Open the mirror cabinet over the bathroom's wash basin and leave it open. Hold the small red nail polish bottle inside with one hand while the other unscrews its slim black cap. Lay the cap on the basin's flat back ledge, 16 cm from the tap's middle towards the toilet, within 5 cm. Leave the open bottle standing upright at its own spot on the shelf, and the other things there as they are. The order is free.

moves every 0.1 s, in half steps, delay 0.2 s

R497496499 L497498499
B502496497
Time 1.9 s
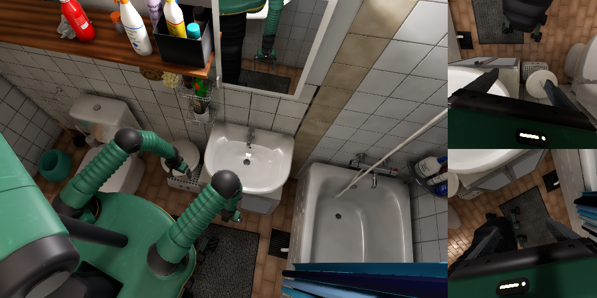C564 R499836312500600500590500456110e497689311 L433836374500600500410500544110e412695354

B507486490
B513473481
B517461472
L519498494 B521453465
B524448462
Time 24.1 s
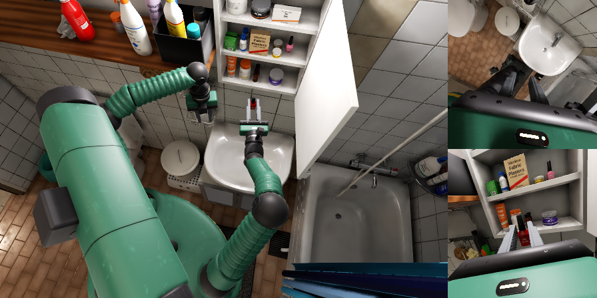C564 R526718409502495600600499498025e527665285 L478722391500600499600500508032e408659354

R440586470500480500500 L540518507502536499500
R438584471500480500500e530564531 L540518507502536499500
R443576472500482500500e525562529 L540518507502536499500
R451568475501484502500 L541518509500536500500
R461554479500486500500 L541518509500536500500
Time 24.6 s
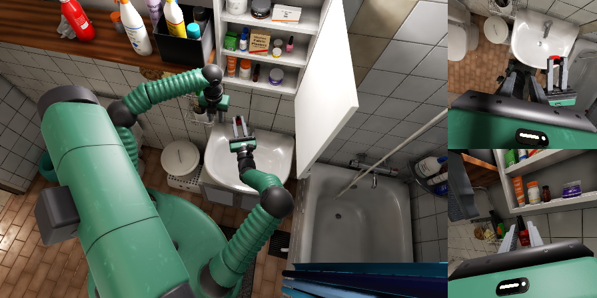C564 R510742403485495599599499515025e534678293 L489727394500600500597500475032e417666362

R472542484500490500500 L540518507501536497500
R483522490 L537516506501534497500
R492504492500498500500 L532514504502530499500
L525510503502524499500
L518506501502518499500
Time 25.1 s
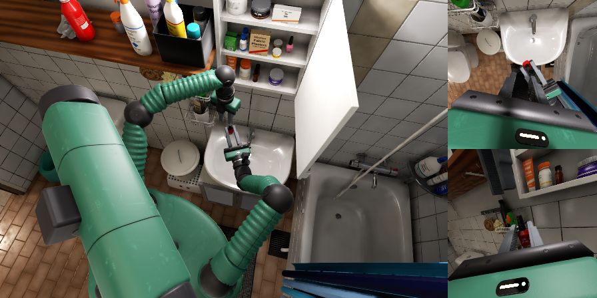C564 R502753400477495597597500523025e537689298 L499733397500600499584500445032e426673367

L511504500
hold
hold
hold
hold
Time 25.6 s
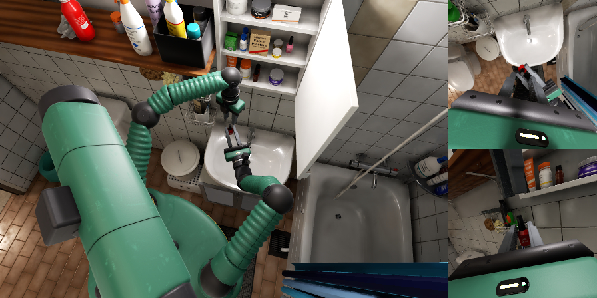C564 R502753400476495597597500524025e537688298 L503735398500600500577500437032e431676368

hold
R499498498 L498496496500502500500
R498498501 L497494497
hold
R499496498 L498496496
hold
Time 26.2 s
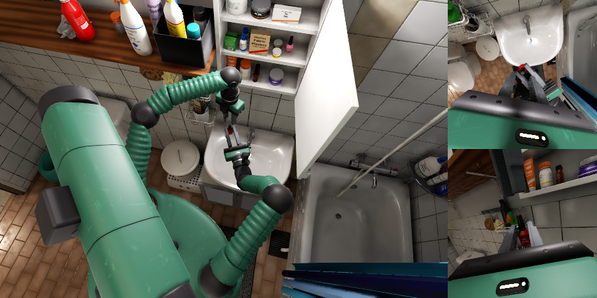C564 R502753400476495597597500524025e537689298 L503735398500600500577500436032e431676368

hold
L498522496e496516512
L498546496
L499556498
L501550497
L501540497
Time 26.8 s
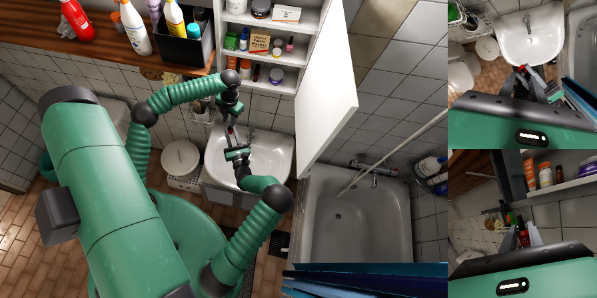C564 R502753400476495597597500524025e537689298 L503739398500600500577500436032e430678369

L498530496
L498514496
hold
hold
L500498496500500500468
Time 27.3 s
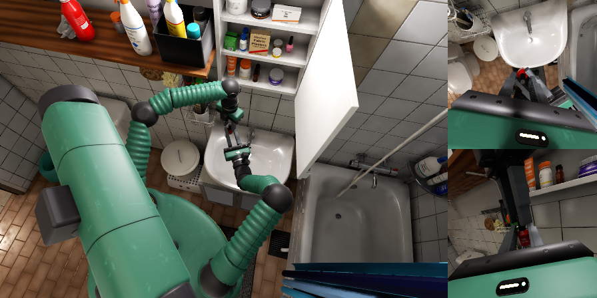C564 R502753400476495597597500524025e537689298 L503750398500600500577500436032e429681371

hold
hold
L498496496
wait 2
L498496496500496500500
L498496496500476500500
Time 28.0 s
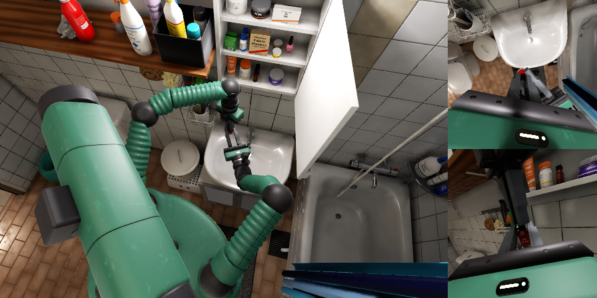C564 R502753400476495597597500524025e537689298 L503750398500600500577500436012e429681371

L498496496500450500500
L500496496500422500500e506492493
L500496496502404499500
L498496496500394500500
R499496498500502500500 L498494496500392500500e513488488
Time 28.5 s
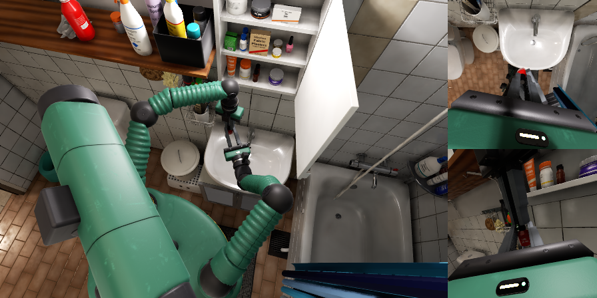C564 R502753400476495597597500524025e537689298 L503750398500600500594500465012e429679370

L498496496501394502500
L500496496500394500500
L500496496500394500500
L498496496500394500500
L498494496500394500500e513490490
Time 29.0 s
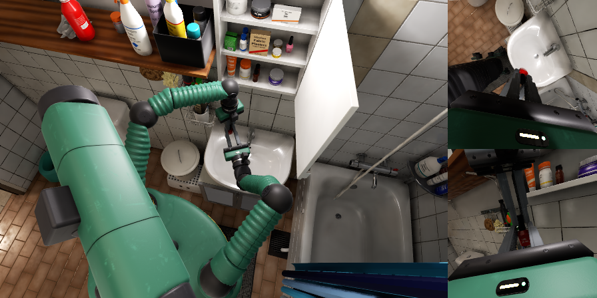C564 R502753400477495597597500523025e537689298 L503750398501600500582499557012e430674366

L498496496498392501500
L498496496498392501500
L498496496500394500500
R500496496 L500496496500394500500
L500496494500394500500e515494489
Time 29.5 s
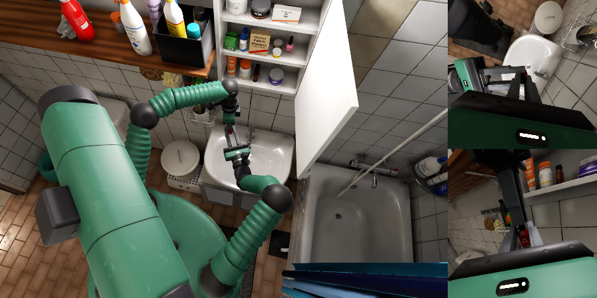C564 R502753400477495597597500523025e536689298 L503749398501600500498500600012e433670362

L500496496500394500500
L498496496500394500500
L499496498500394500500
L498496496500394500500
L498496496500392500500e513498490
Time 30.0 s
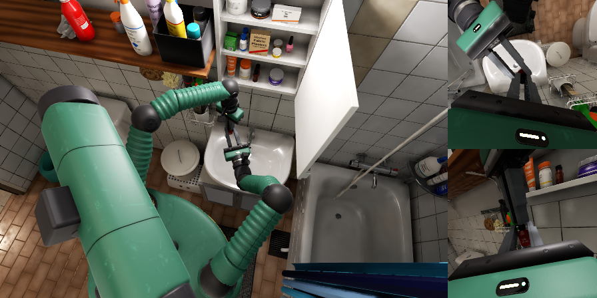C564 R502753400477495597597500523025e536689298 L503749398500600500422500563012e436666358

L498496496500392500500
L498496496500394500500
L499496498500394500500
L498496496500394500500
L498496496500394500500
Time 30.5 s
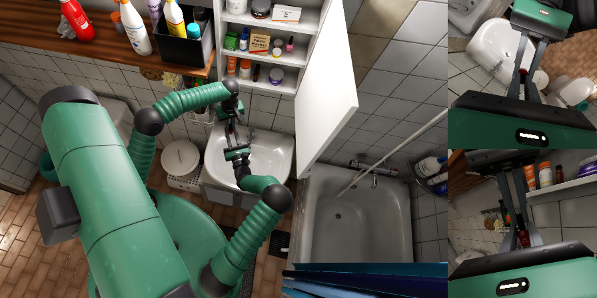C564 R502753400477495597597500523025e536689298 L503749398500600500404500471012e440664353

L498496496500394500500e512498493
L499496498500396500500
L499498498500412500500
L498498496500434500500
L498496496502464499500
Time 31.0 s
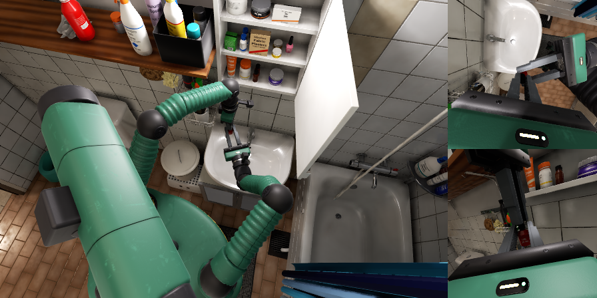C564 R502753400477495597597500523025e537689298 L503749398500600500479500402012e443663350

L498496496
hold
hold
hold
L499496498500500500513
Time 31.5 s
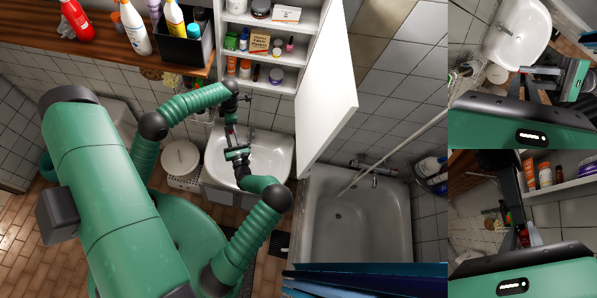C564 R502753400477495597597500523025e537689298 L503749398501600500510500400012e444662348

hold
hold
L498498496
L498498496500500496500
L498496496502500484500
L499496498504500472500
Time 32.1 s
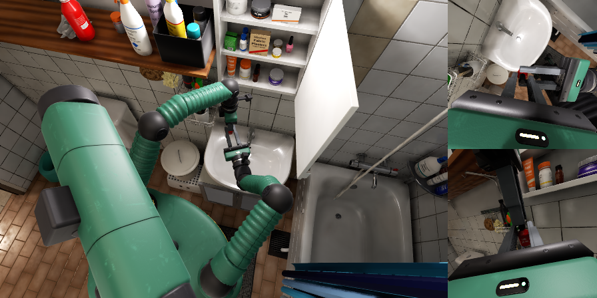C564 R502753400477495597597500523025e537689298 L503749398501600500510500400025e444662348

L499494498503500466500
L500494496504500462500
L501494497504500457500
L501494497504500457500
L502494499503500460500
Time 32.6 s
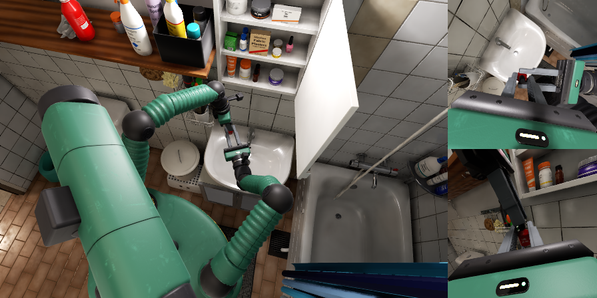C564 R502753400477495597597500523025e537689298 L503749398524597503510500400025e433655345

L504496498503500460500
L504496498504500457500e428508525
L501496497504500462500
L499494498503500466500
L499494498503500475500
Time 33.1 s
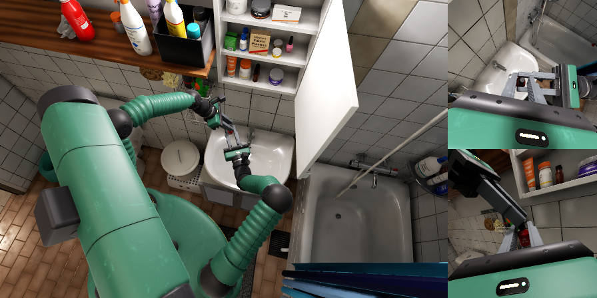C564 R502753400477495597597500523025e537689298 L504748398557582506510500401025e418653345

hold
L502496495
hold
hold
hold
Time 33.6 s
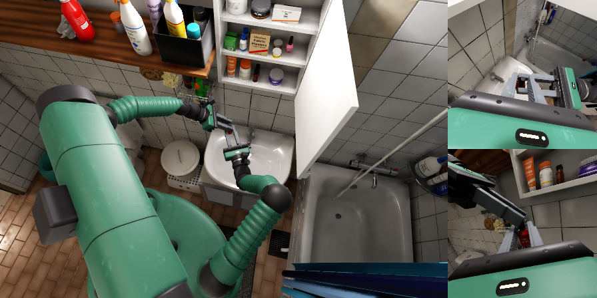C564 R502753400477495597597499523025e536689298 L504748399570571507510500401025e407656350

hold
L498496496500500500475
hold
hold
hold
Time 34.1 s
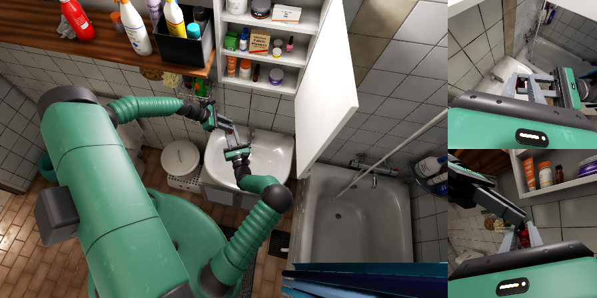C564 R502753400477495597597500523025e537689298 L504748398570571507510500401019e407656350

L500496496
L500492496
L498488496
L498484496
L500486496
hold
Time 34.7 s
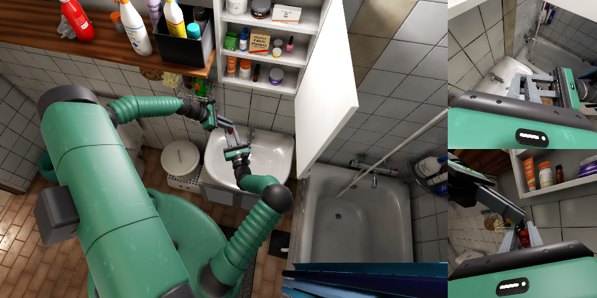C564 R502753400477495597597500523025e537689298 L504747398570571507510500401012e407655350

hold
hold
hold
L494486500500496500500
R504494494 L485476506500490500500
R525488483500502500500 L472476516500482500500
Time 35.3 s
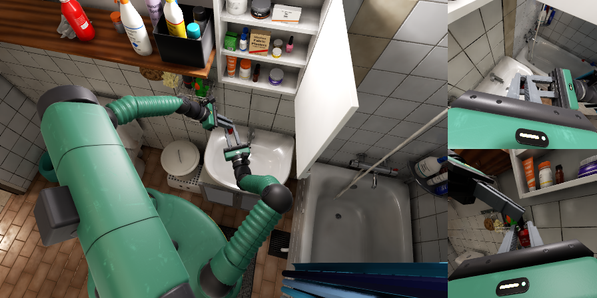C564 R502753400477495597597500523025e537689298 L504746398570571507510500401012e407655349

R552480470500506500500 L462484522500472500500
R577474455500510500500 L454490530500466500500
R592470449503512501500 L453496532500462500500
R600468448503514501500 L460502534500462500500
R602468449502514499500 L471510534501462502500
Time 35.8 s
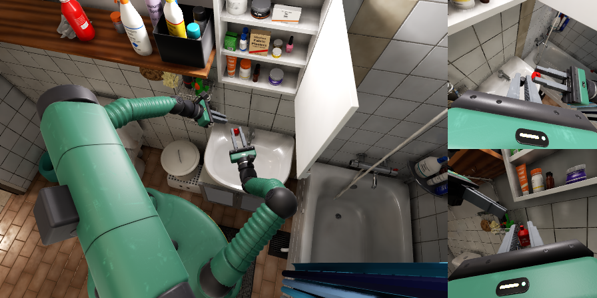C564 R512750395481496598598500519025e539684293 L496742404568571520529499404012e406651341

R599464453500516500500 L481516534503462501500
R594456459500516500500 L490522532503460501500
R571434488502516499500 L491524532500460500500
R546410518502518499500 L491524530500460500500
R523398540500518500500 L489524531501460502500
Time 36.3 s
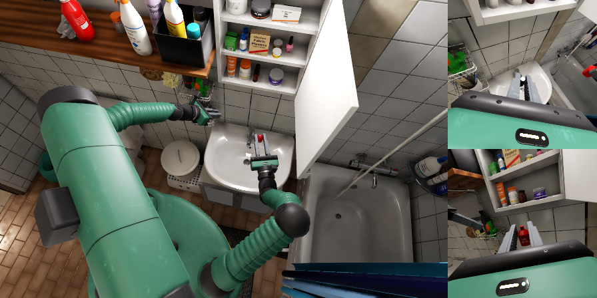C564 R535743384493496600600500507025e543674279 L490745413558570540557499418012e407650340

R511396547500518500500 L487526531501462502500e547510515
R508394551500518500500 L489532537500462500500e543520530
R509394548500518500500 L493542542500464500500e536532550
R510396550500516500500 L505564548501476502500e527552576
R510396550502516499500 L516582554e520572591
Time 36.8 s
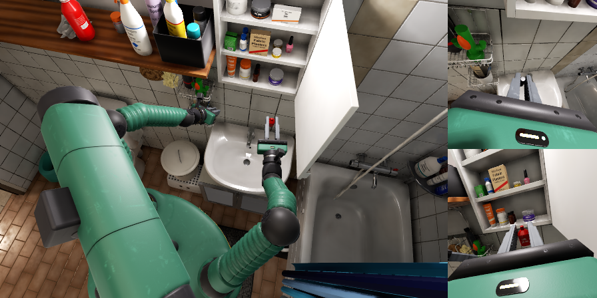C564 R546720391508495600600499492025e530660274 L488752422541571558582499443012e417652345

R510396550500518500500 L522590558502498499500
R508396551500518500500 L524590557
R509402555500516500500 L521590556
R514412561500514500500 L522590554502500499500
R521440578500510500500 L522588554
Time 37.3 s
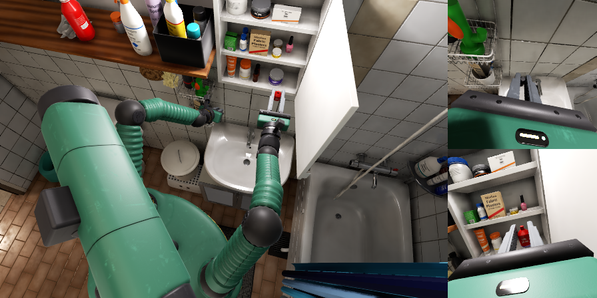C564 R549691406524495597597499476025e518653274 L491774438531571563590500456012e422670365

R530470594 L525590555
R535492600 L525592557
R533500597 L525590555
R526504580 L522582549
R519502561 L517572543
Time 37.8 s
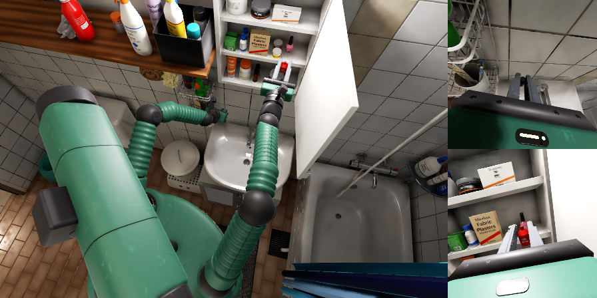C564 R556677428531495595595499469025e518662288 L497799453531571563590500456012e430695378

R510500539502500499500 L513556531
R505502522 L511540521
R503508507 L508520510
R503514501 L504504500
R501510497
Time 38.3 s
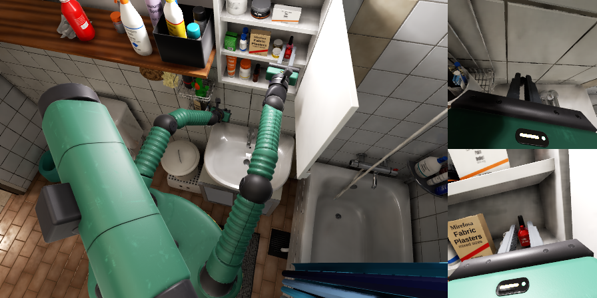C564 R561679444531495595595500469025e519678303 L501817465531571563590499456012e438716379

hold
hold
hold
R500498494500500500513
hold
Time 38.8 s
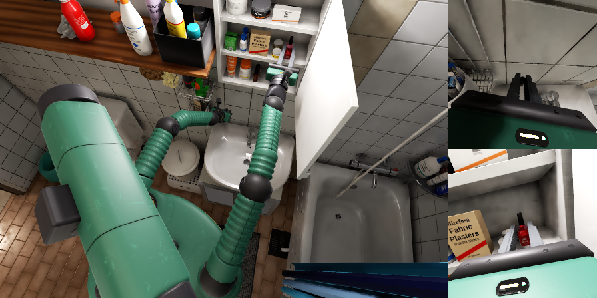C564 R562681445531495595595499469025e520680304 L502818466532571563590500456012e439718379

hold
R500496494
R498496490
R492496471
R484496446
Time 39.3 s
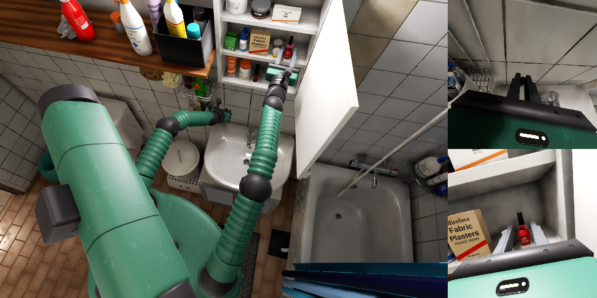C564 R561681445531495595595499469038e520680304 L502818466532571563590500456012e439718379

R474494422
R468492407
R459490405500496500500
R453488411500494500500
R451488423500492500500e489456437
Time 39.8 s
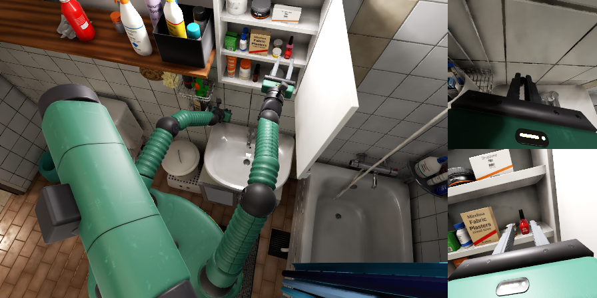C564 R557681431531495595595499469038e519665291 L502819466532571563590500456012e439718379

R453488433498492501500
R463490446498494501500
R470492458500496500500
R483494475
R494494490500498500500
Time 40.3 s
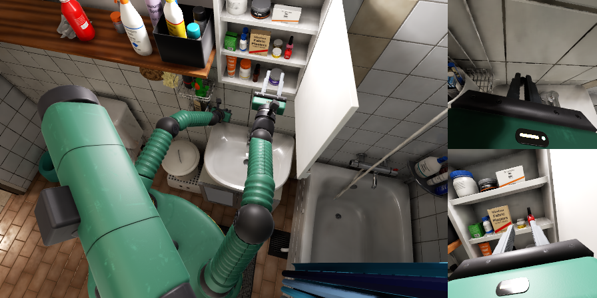C564 R545679412526495596597499474038e514652275 L502818466532571563590500456012e439718379

hold
hold
hold
hold
hold
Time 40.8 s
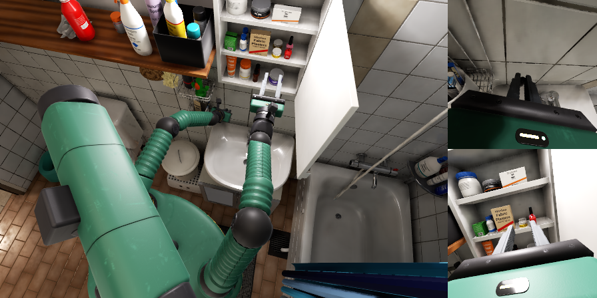C564 R543679410525495597597499475038e513651272 L502819466532571563590500456012e439718379

R499496492
R501496493
hold
hold
hold
R500500496 L500498494
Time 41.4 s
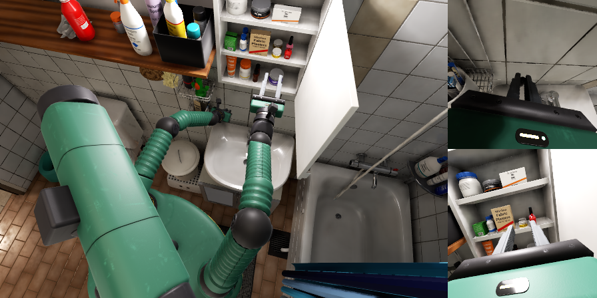C564 R543679409525495597597499475038e513651272 L501818466532571563590500456012e439718379

R500506496e506514504 L498506494e507512497
R500518496e505526502 L498518496e507524497
R500528496e503536503 L500528496e504536498
R500538496e504542505 L500538496e504544498
R500548496e505546507 L498548496e504554498
R500550496e506548508 L498548496e504556498
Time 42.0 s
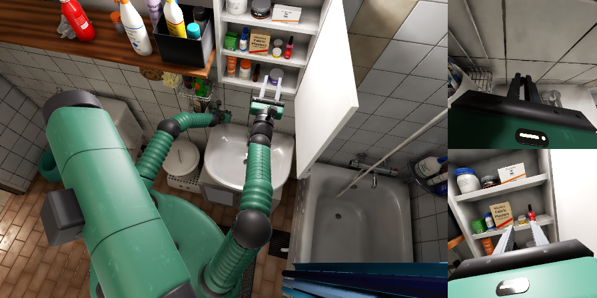C564 R543683409525495597597499475038e513655272 L502823465532571563590500456012e440722379

R498544496e505546507 L498542496e504550498
R500538496e504544505 L498538496e504546498
R500534496e503544503 L500536494e504542498
R500536496e503546503 L500536494e504544498
R500540496e503546503 L498538496e504546498
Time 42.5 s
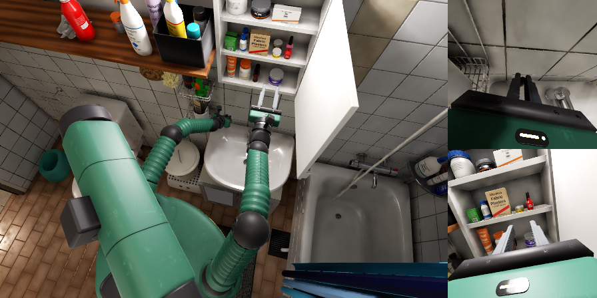C564 R543696410525495597597499475038e513666273 L502835466532571563590500456012e440735379

R500542496e504546505 L498540496e504548498
R500538496e503544503 L498538496e504546498
R500538496e503544503 L498538496e504544498
R500536496e503544503 L498536496e504542498
R498538496e503544503 L500536496e502544499
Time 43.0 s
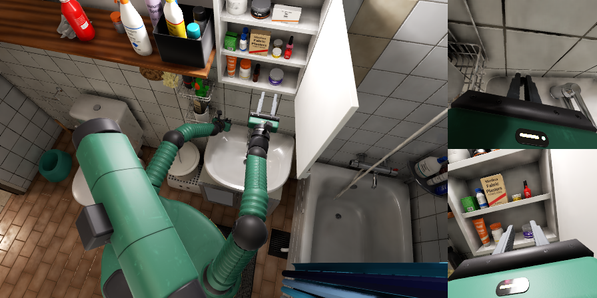C564 R543707409525495597597499475038e514677273 L502847466532571563590500456012e440746379

R500536496e502544504 L500536496e502544499
R500538496e503546503 L498538496e504544498
R500542496e504546505 L498540496e504546498
R500540496e504546505 L498538496e504544498
R498538496e503544503 L498536496e502544499
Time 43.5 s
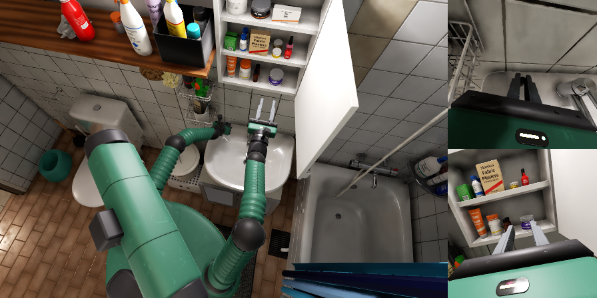C564 R543718409525495597597499475038e513688272 L502858466532571563590500456012e440757379

R500534496e502544504 L500534496e502542499
R500528496e501542502 L498528496e502536499
R500518496e500534500 L498518496e504526498
R500506496 L498508494
hold
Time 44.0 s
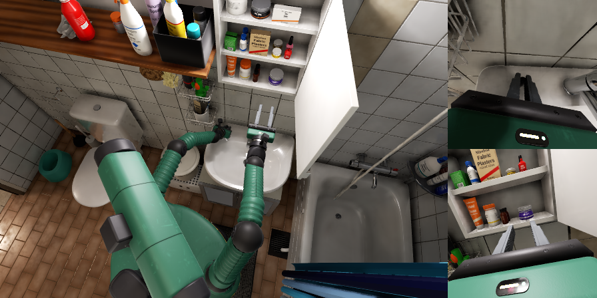C564 R543728409525495597597499475038e513699272 L502868466532571563590500456012e440768379

L498496496
hold
hold
hold
L498500496
L498504494
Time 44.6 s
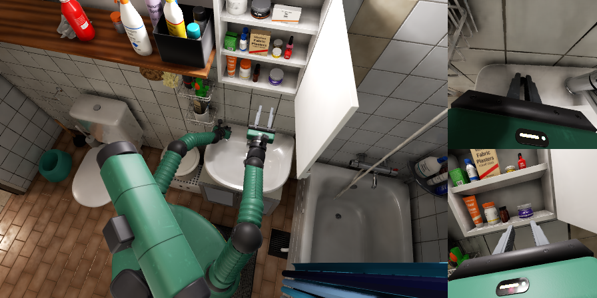C564 R543729409525495597597499475038e513701272 L502869466532571563590500456012e440769379

L498508494
L498508496
L498508496
L498508496
L499508498
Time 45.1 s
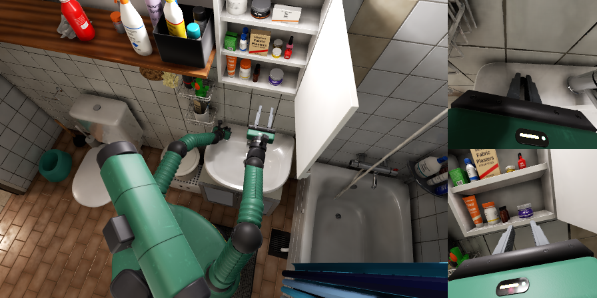C564 R543729409525495597597499475038e513701272 L501871465532571563590500456012e439771379

L500506496
L500508494
L500496496
hold
hold
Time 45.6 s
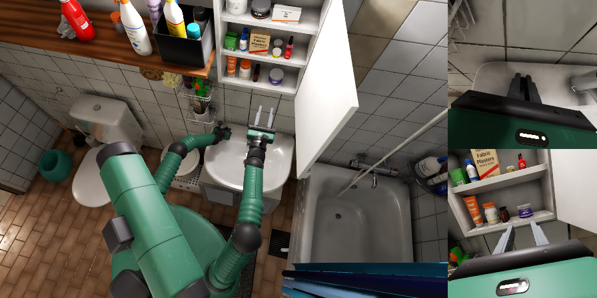C564 R543729409525495597597499475038e513701272 L501873466532570564590500456012e440773379

hold
hold
hold
L500496494500500500518
hold
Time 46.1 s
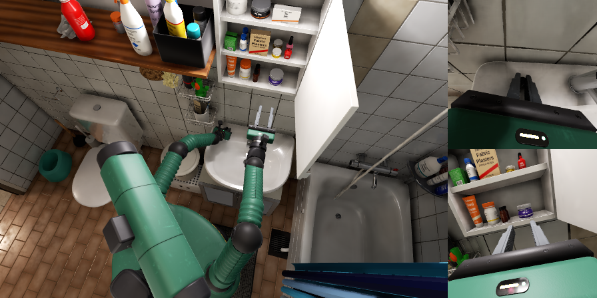C564 R543729409525495597597499475038e513701272 L501873466532571563590500456012e440772379

hold
hold
L494492492
L489478479
L483458464
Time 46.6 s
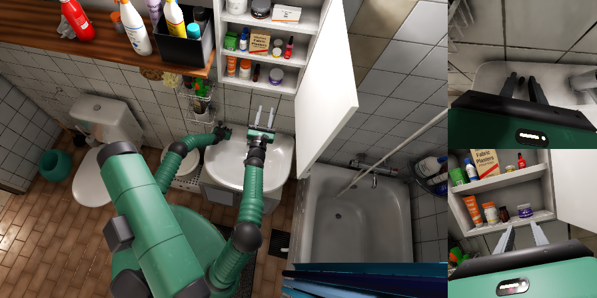C564 R543729409525495597597499475038e513701272 L502873465532571563590500456030e440772379

L477442449
L472434442
L471432440
L475440443
L479450455
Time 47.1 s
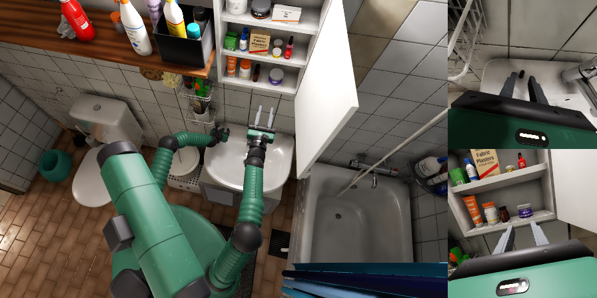C564 R543729409525495597597499475038e513701272 L497862456532570564590500456030e429758381

L486464467
L492482482
hold
L499496498
hold
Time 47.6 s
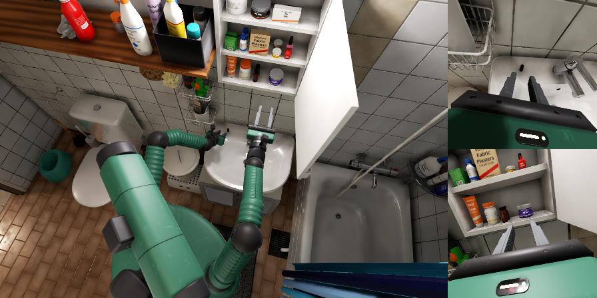C564 R543729409525495597597499475038e513701272 L492852446532571563590500456030e422746379

hold
hold
hold
hold
hold
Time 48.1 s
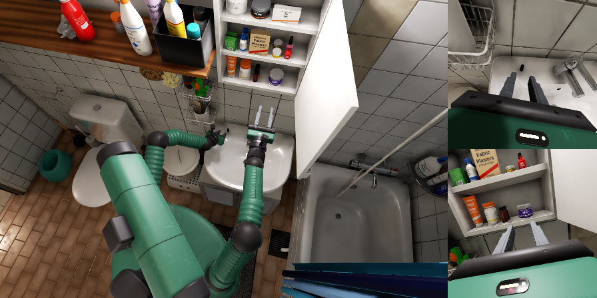C564 R543729409525495597597499475038e513701272 L492851446532571563590500456030e422746379

hold
hold
hold
hold
